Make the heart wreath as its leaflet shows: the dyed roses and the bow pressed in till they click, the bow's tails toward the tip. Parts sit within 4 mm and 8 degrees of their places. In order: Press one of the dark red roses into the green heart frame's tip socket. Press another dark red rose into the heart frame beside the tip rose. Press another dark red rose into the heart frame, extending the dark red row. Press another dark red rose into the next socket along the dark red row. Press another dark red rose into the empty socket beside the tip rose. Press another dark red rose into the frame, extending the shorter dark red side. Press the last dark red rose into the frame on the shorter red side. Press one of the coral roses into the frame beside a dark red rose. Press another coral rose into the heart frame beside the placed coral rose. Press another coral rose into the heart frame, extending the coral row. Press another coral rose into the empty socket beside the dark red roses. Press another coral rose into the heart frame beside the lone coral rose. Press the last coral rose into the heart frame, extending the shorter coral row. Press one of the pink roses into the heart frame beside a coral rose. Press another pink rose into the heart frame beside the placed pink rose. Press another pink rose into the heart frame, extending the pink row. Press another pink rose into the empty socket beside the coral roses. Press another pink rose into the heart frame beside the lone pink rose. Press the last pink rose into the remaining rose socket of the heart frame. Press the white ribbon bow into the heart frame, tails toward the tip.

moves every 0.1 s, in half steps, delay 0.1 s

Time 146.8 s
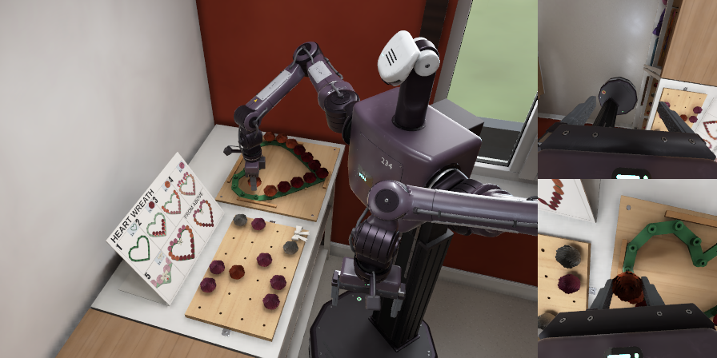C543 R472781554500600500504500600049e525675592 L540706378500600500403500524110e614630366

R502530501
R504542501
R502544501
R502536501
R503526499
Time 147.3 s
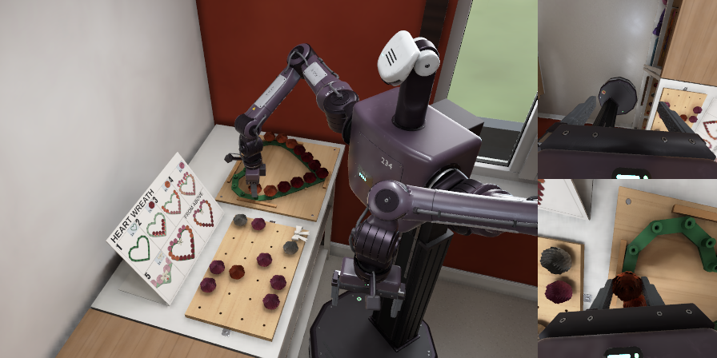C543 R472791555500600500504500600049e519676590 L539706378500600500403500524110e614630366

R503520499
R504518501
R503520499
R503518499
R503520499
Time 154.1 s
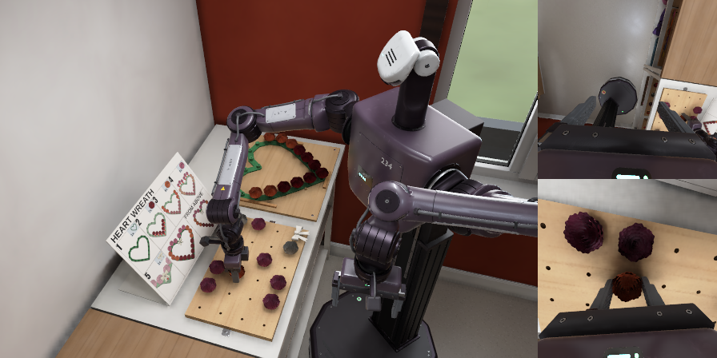C543 R460796466500600500504500600049e472694532 L540706377500600500403500524110e614630366

R501422520
R503434553e506462552
R501458586
R500480605
R501494610
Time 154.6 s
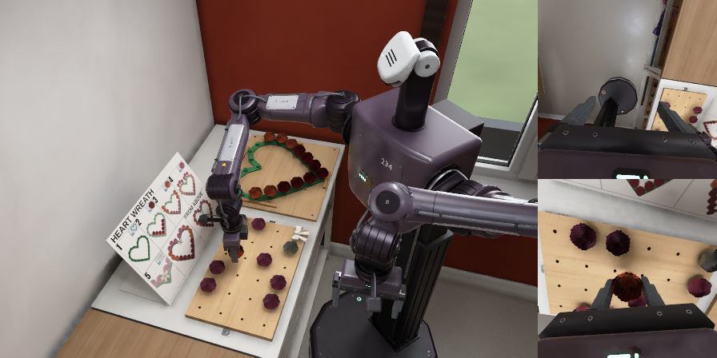C543 R459780480500600500504500600049e476686550 L540706377500600500403500524110e614630366

R501500610
R501500608
R502500606
R502500606
R501498608
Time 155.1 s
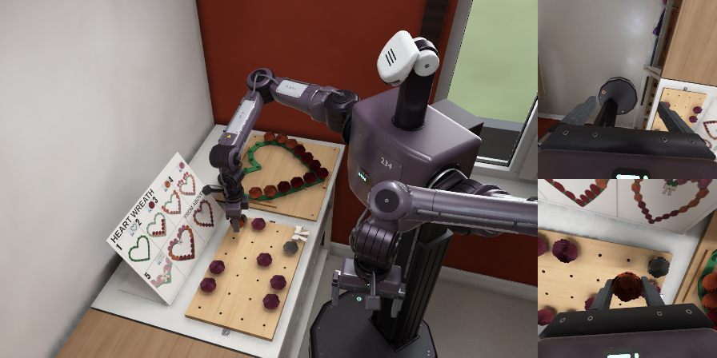C543 R459780510500600500504500600049e491682573 L540706377500600500403500524110e614630366

R501498608
R501500608
R502500606
R502500606
R502500601
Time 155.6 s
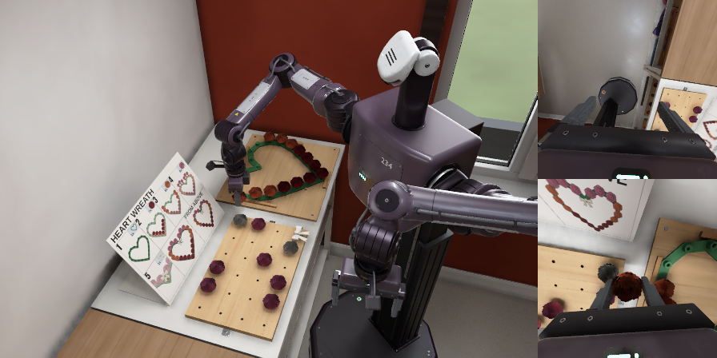C543 R459780540500600500504500600049e509678586 L540706378500600500403500524110e614630366

R502498584e540494520
R501498565e527500515
R501500541
R502498522
R503498510
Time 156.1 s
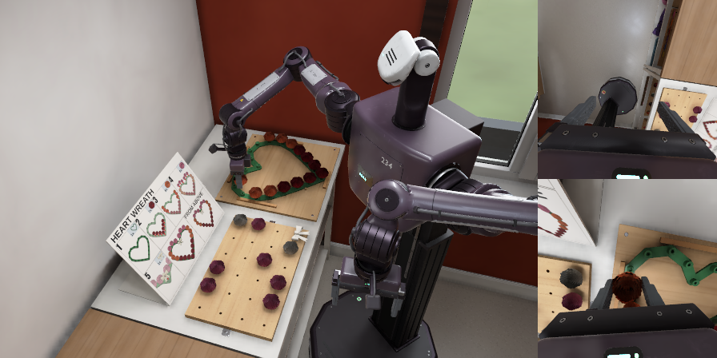C543 R459781559500600500504500600049e517677589 L540706378500600500403500524110e614630366

R501498503
hold
R504498501
hold
R503498499
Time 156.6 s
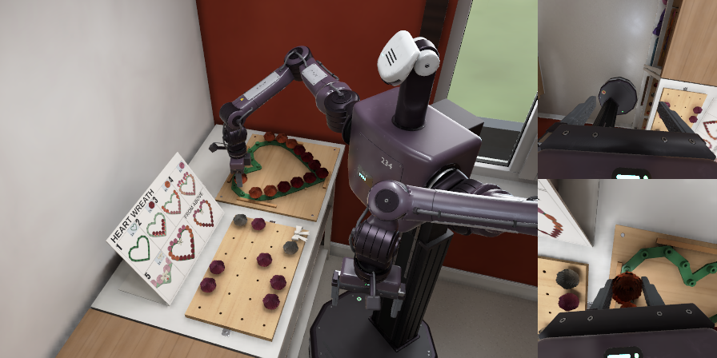C543 R459781560500600500504500600049e517677589 L540706378500600500403500524110e614630366

hold
hold
R503498497
hold
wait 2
R503512499
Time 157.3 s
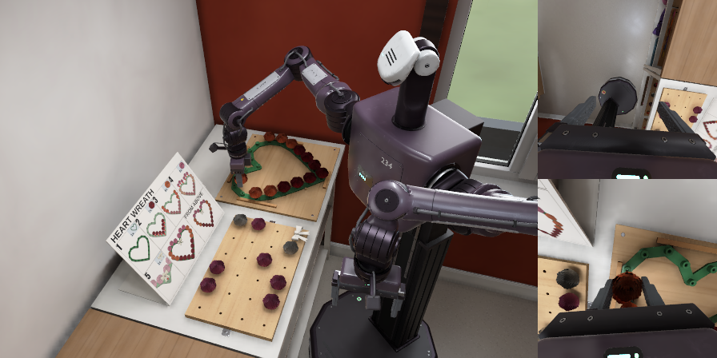C543 R459781559500600500504500600049e517677589 L540706378500600500403500524110e614630366

R501530498
R501540498
R502544501
R502536501
R503526499
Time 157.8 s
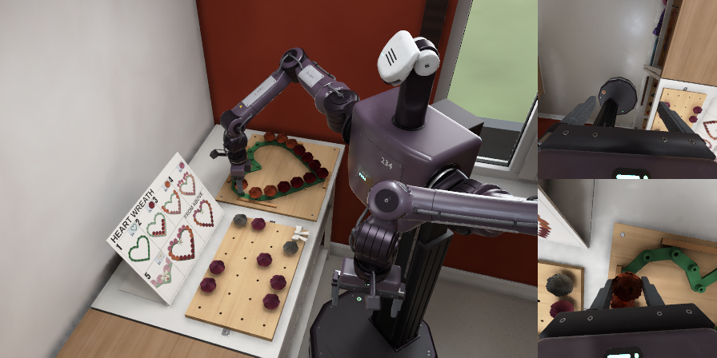C543 R459791559501600500504500600049e512678587 L539706378500600500403500524110e614630366

R503520499
R504518500
R503520499
R501518498
hold
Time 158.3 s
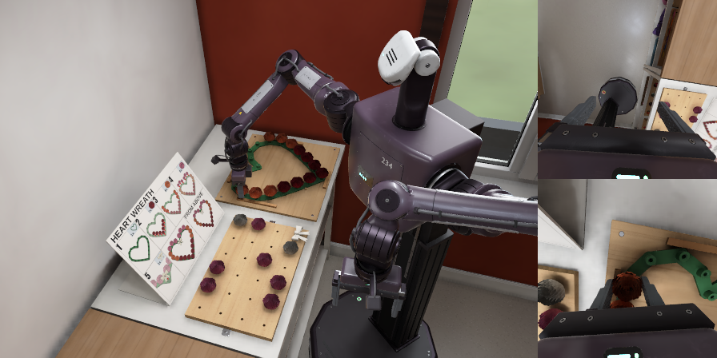C543 R459795559500600500505500600049e510679586 L540706377500600500403500524110e614630366

R502518501
hold
hold
R502508501500500500510
R502500501500500500511
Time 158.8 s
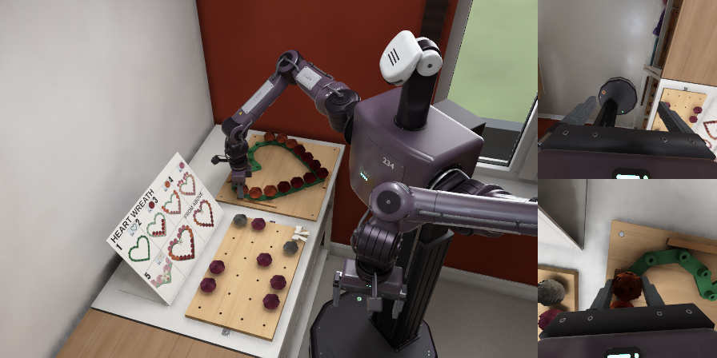C543 R459795559500600500505500600049e510679586 L540706377500600500403500524110e614630366

R503498499
hold
hold
hold
hold
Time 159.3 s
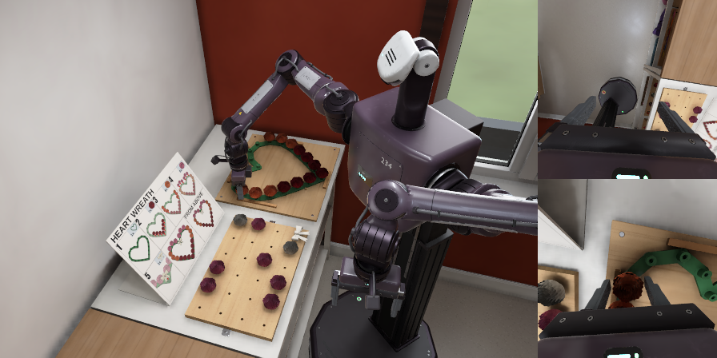C543 R459795559500600500504500600060e510679586 L540706378500600500403500524110e614630366

R502494501
R502484501
R501468498
R504446491
R509432478
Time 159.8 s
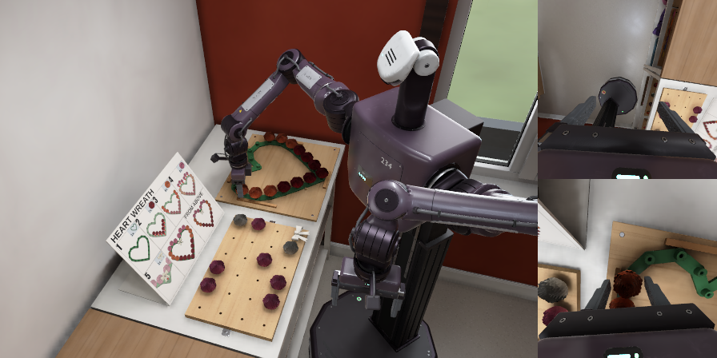C543 R459790559500600500505500600060e514677588 L539706378500600500403500524110e614630366

R516448446500508500500
R522472414500518500500
R525490401500524500500
R525498396500526500500
R526500399501526498500
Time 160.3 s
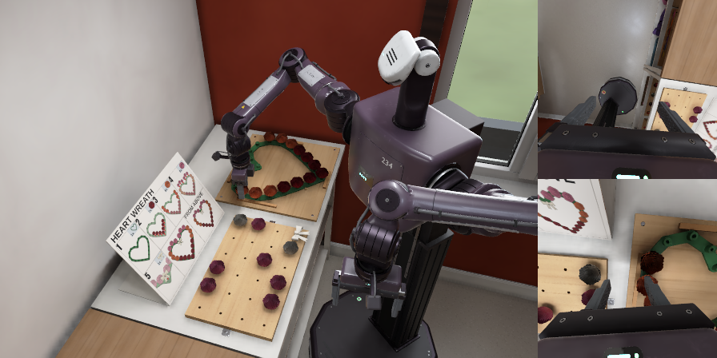C543 R464781539500600500519500598060e509678586 L540706377500600500403500524110e614630366

R526498399500526500500
R528498399500526500500
R527500401500526500500e430512447
R525500401500526500500
R524500400500526500500
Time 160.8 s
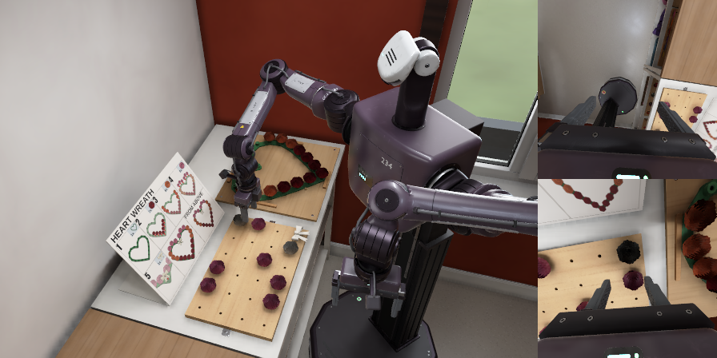C543 R470781511500600500542500591060e491682572 L540706378500600500403500524110e614630366

R528504399498526499500
R525502401498526499500
R525502401500526500500
R525504401500526500500e451516400
R525506401500526500500e459514401
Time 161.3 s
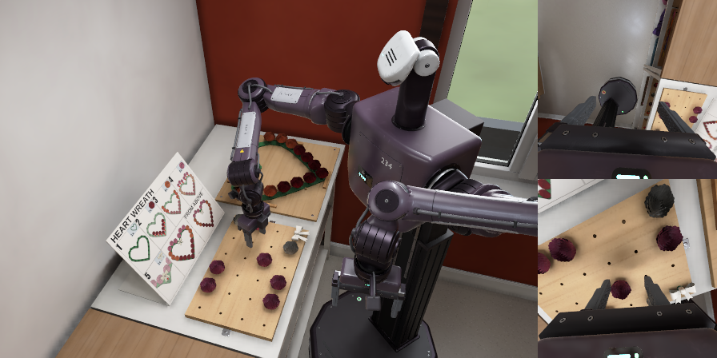C543 R477782483500600500563500577060e476688549 L540706377500600500403500524110e614630366

R525506401500526500500e467508397
R527508401500526500500e474500389
R525508401499526502500e483496388
R525510402499526502500e493498390
R524512409500524500500e502506400
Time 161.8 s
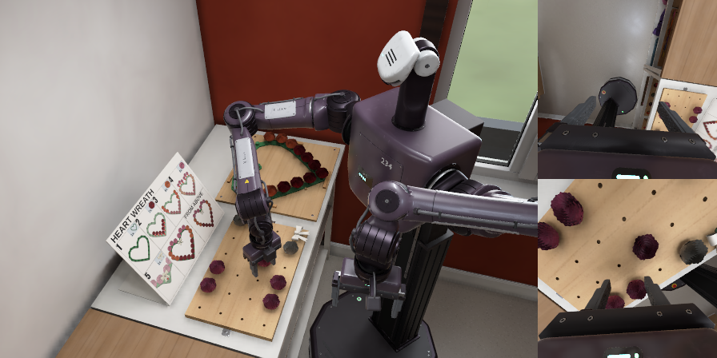C543 R484785455500600501581500559060e470688518 L540706377500600500403500524110e614630366

R519508424498520499500
R515506446498514499500
R510504469497508501500
R506502485499504502500
R502500494500502500500
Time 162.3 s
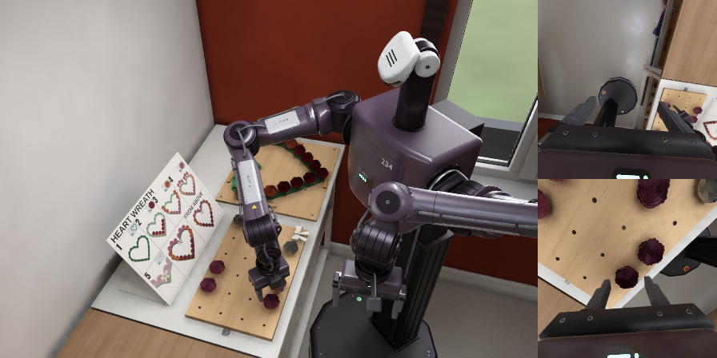C543 R488787438500600500588500547060e472691504 L540706377500600500403500524110e614630366

R501500498
hold
hold
hold
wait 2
R500500506
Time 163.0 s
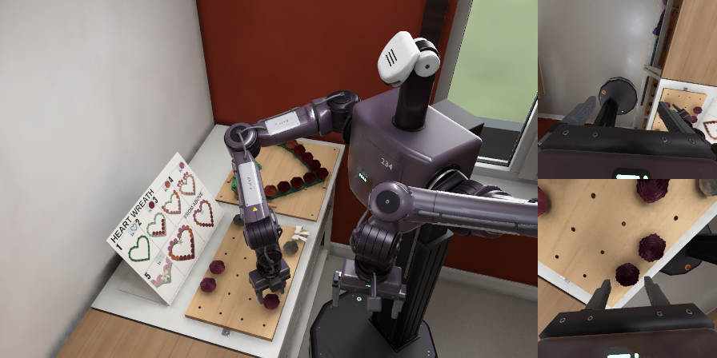C543 R488787437500600500589500546060e472691504 L540706377500600500403500524110e614630366

hold
hold
R500498504
hold
hold
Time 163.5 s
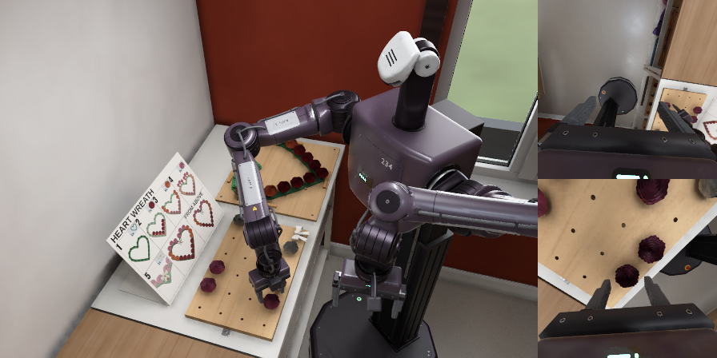C543 R488787438500600500589500546060e472691505 L540706377500600500403500524110e614630366

R499510502
R499522502
R502532501
R502538501
R501532503
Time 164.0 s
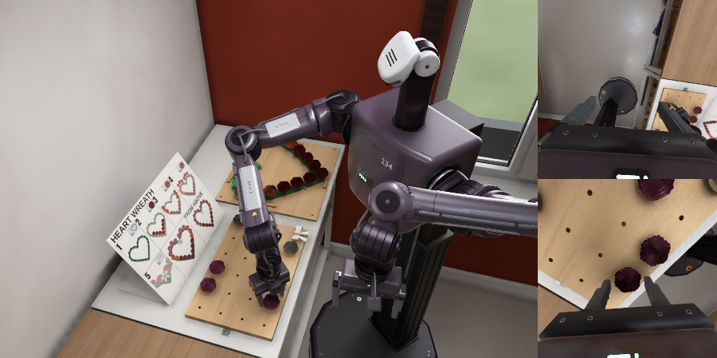C543 R487794438500600500589500546060e473695503 L540706377500600500403500524110e614630366

R501522503
R501514503
R501506503
hold
R501500503500500500475
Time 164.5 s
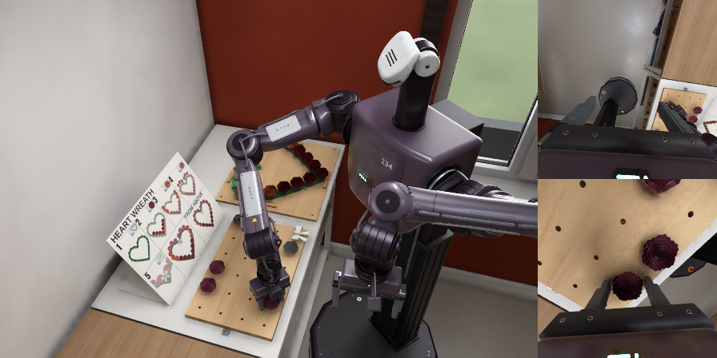C543 R487798438500600500589500546060e473697503 L540706377500600500403500524110e614630366

hold
hold
hold
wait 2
R501498503
R501486503
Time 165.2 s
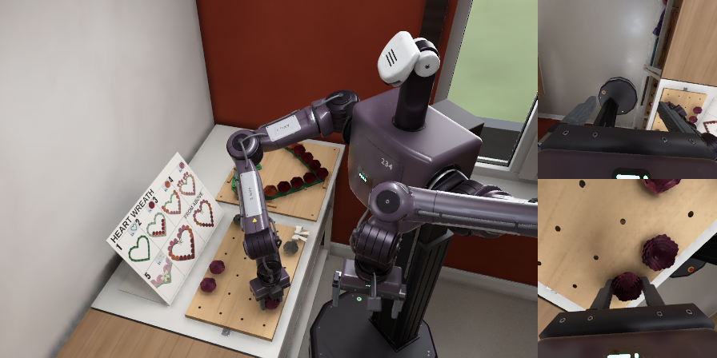C543 R487798438500600500589500546049e473697503 L540706377500600500403500524110e614630366

R501472503
R500446506
R497424514e488454515
R489430541e484438537
R481452576e485448567
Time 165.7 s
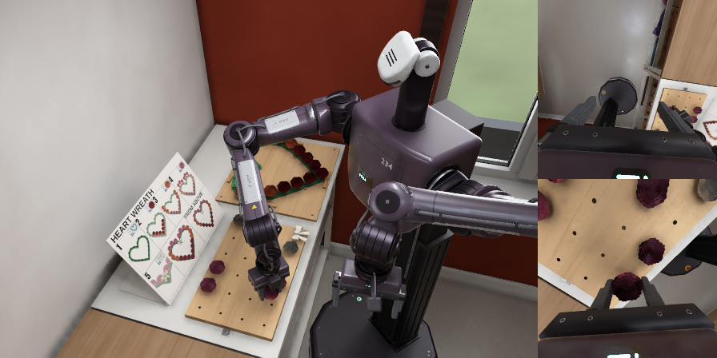C543 R486783442500600500589500546049e470687508 L540706377500600500403500524110e614630366

R476476596e491472591
R473490603e499488603
R472498605e507492604
R473500603e515490600
R474500601e523488597
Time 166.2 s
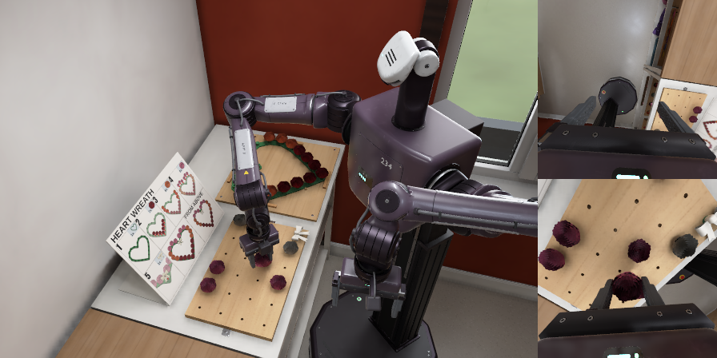C543 R479780470500600500589500546049e471682537 L540706377500600500403500524110e614630366

R474500601
R474500601
R473498603
R474498601
R474500601
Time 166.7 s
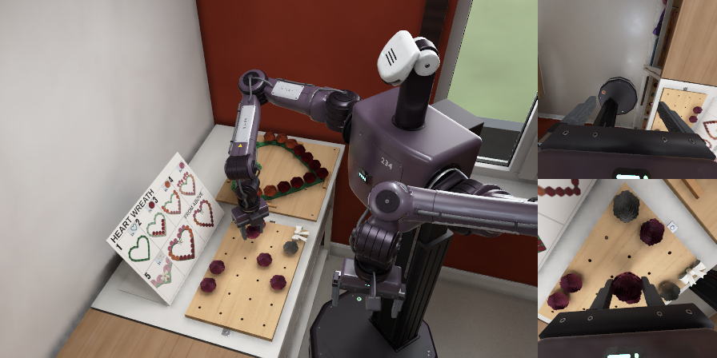C543 R471780498500600500589500546049e484680564 L540706377500600500403500524110e614630366

R472500601
R472498601
R474498601
R474500601
R475500599
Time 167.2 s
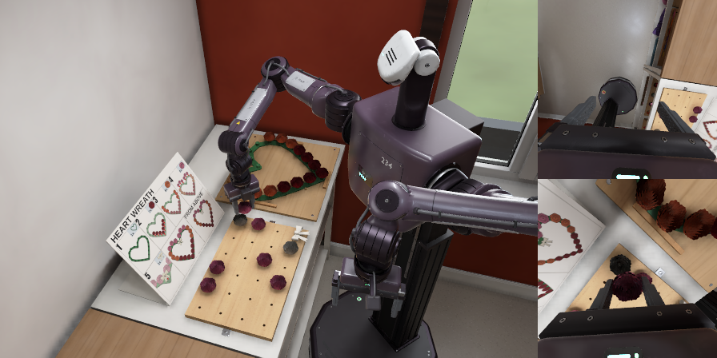C543 R463780526500600500589500546049e501680581 L540706378500600500403500524110e614630366

R475500599
R474500601
R474498601
R475498599e532504512
R476500596e522506509
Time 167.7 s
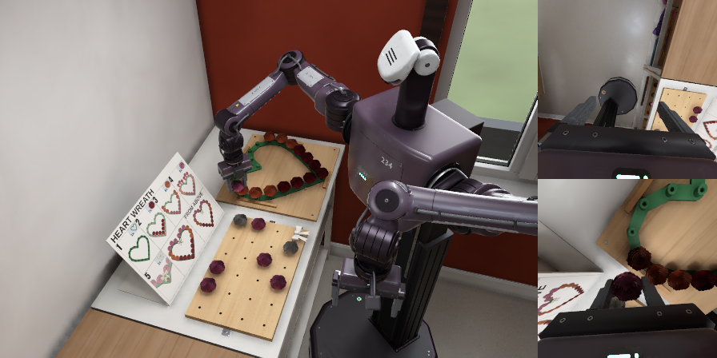C543 R455781555500600500589500546049e513680588 L540706378500600500403500524110e614630366

R479498582
R484498564
R490500541
R497498520
R499496508
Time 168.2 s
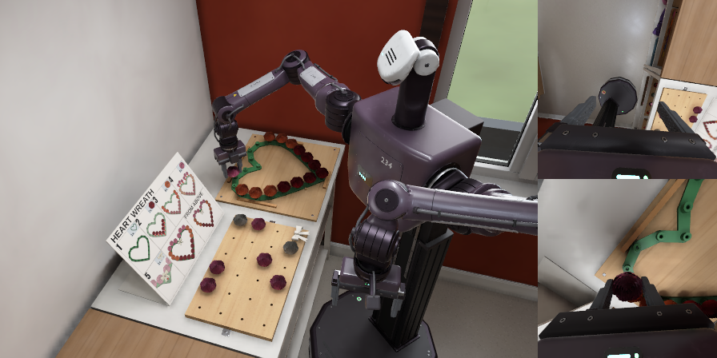C543 R451781570500600500589500546049e515680589 L539706378500600500403500524110e614630366

R500498504
R502498501
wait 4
R503498497
R504496495
hold
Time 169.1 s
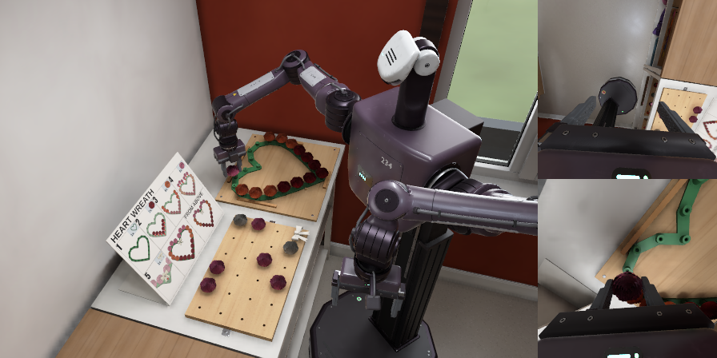C543 R451781571500600500589500546049e515680589 L540706378500600500403500524110e614630366

R503498499
hold
hold
R502508501
R502522501
R502536501
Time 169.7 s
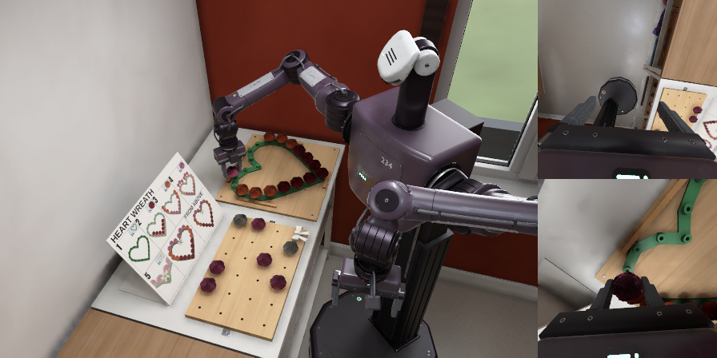C543 R451783571500600500589500546049e514680588 L540706378500600500403500524110e614630366

R504544501
R502540501
R503528499499500502500
R503520499
R504520501
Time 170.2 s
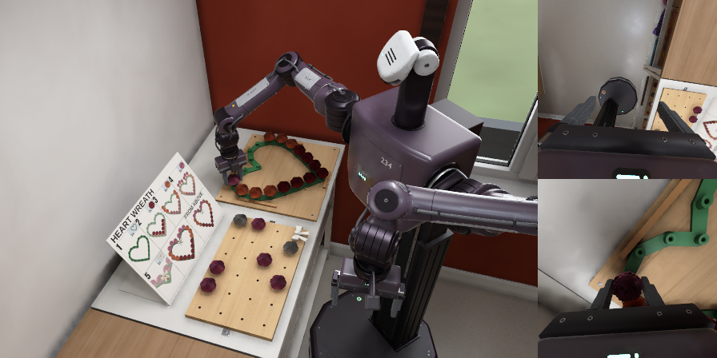C543 R451793571500600500589500546049e509680586 L540706378500600500403500524110e614630366

R502520501
R501518498
R501518498
hold
hold
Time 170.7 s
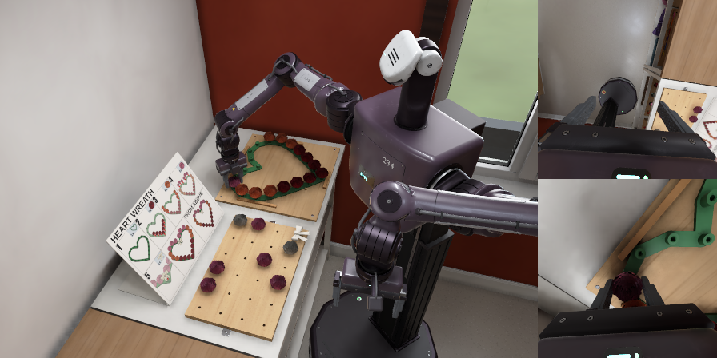C543 R451795571500600500589500546049e507680585 L540706377500600500403500524110e614630366

hold
R502516501500500500510
R502508501500500500507
R502500501497500501511
R501498498
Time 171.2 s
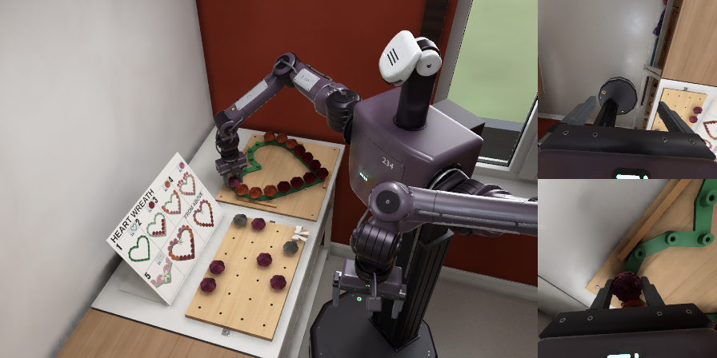C543 R451795571501600500589499546053e508680585 L540706377500600500403500524110e614630366

R503498499499500502500
hold
R504492500
R503480499
R501466496
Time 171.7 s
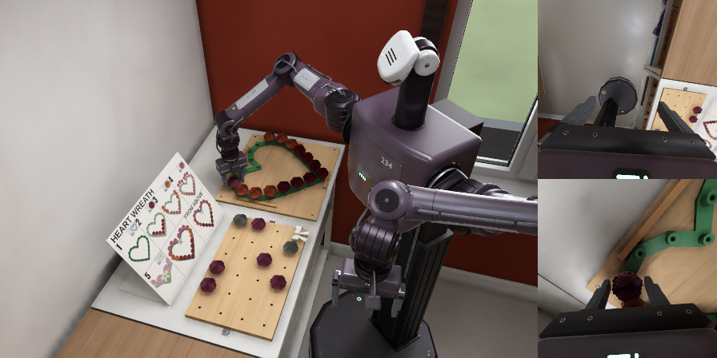C543 R451794571500600500589500546060e509680586 L540706377500600500403500524110e614630366

R505444487
R511430472e530502512
R521448440e517508506
R527476408
R526492394
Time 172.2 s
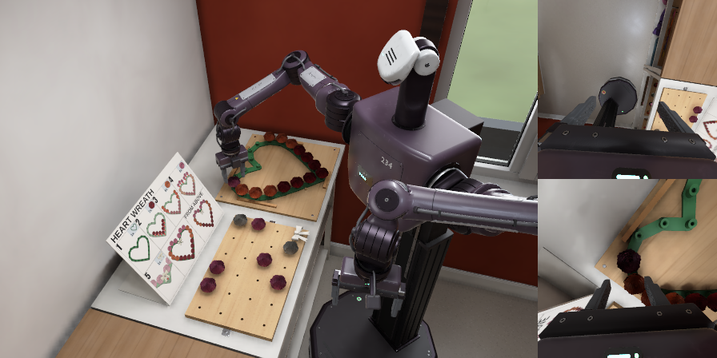C543 R454781558499600500589500546060e514680588 L540706378500600500403500524110e614630366

R523498391
R518500391
R516500392
R509498392
R506498391
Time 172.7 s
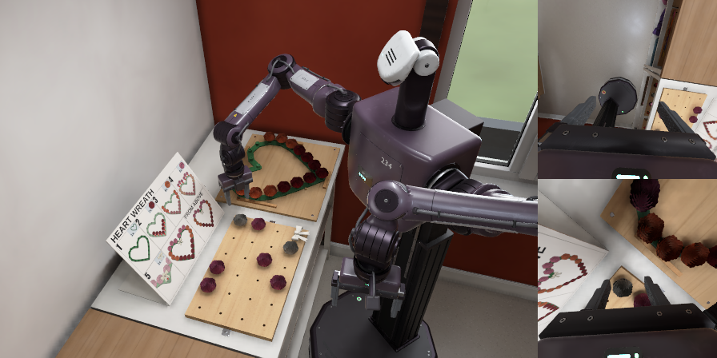C543 R458781528500600500589500546060e500680580 L540706378500600500403500524110e614630366

R499500390
R495502391e423496423
R489502391
R483502395
R480504396
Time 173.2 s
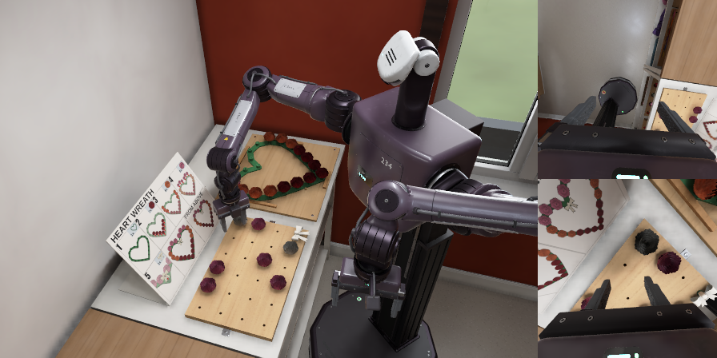C543 R455782497500600500589500546060e480680559 L540706377500600500403500524110e614630366

R474504396
R469506398
R463510400
R458510402
R459510407e483512388
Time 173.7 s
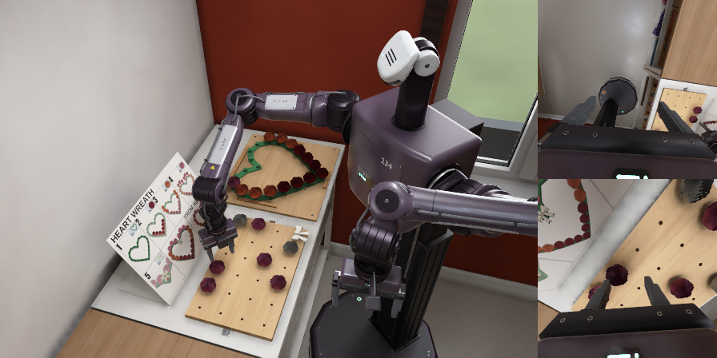C543 R445785469500600500589499546060e470684531 L540706377500600500403500524110e614630366

R464510422e494506404
R469506441e500510423
R479504464
R489504483
R496500494
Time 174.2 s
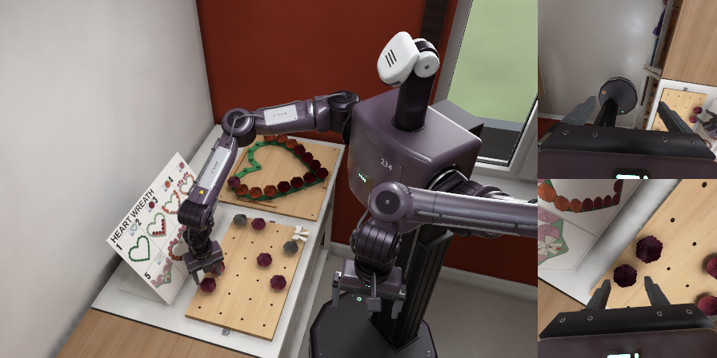C543 R438787454500600500589500546060e470686513 L540706377500600500403500524110e615630366

hold
hold
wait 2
R499500502
R500500504
hold
